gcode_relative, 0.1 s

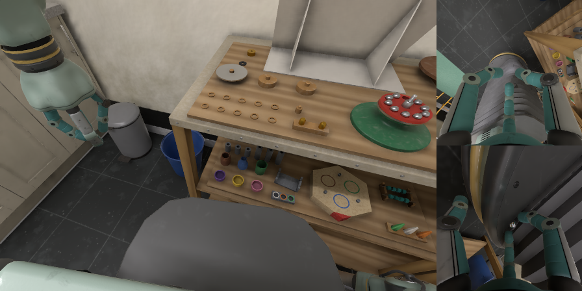R 172 -167 260, -23 57 -79, -29 73 62, 74, tips 0 -83 146, 23 13 147, -23 13 147. L 330 301 924, 0 0 -100, 97 -26 0, 25, tips 0 21 146, 18 -10 147, -18 -10 146. Base. Head 8 50. Camera 100 11 1209, 63 9 -77, 14 -99 0

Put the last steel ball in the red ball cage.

T1 G91 G1 X0.0 Y0.0 Z0.0 A0.0 B0.0 C0.0 S71.9
T1 M100 (index) -2.3 -1.1 0.9
T1 M100 (middle) 2.3 -1.1 0.9
T2 G91 G1 X0.0 Y0.0 Z0.0 A0.0 B0.0 C0.0 S25.1
